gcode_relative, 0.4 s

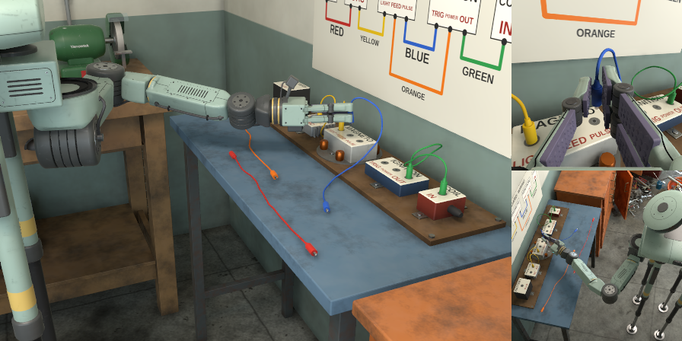R 851 44 131, 91 -41 2, -41 -91 5, 12. Base. Camera 235 -1085 542, 30 86 -41, 94 -33 -1

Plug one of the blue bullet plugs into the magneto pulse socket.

G91 G1 X18.5 Y-9.3 Z-15.0 A4.2 B4.8 C3.0 S0.0
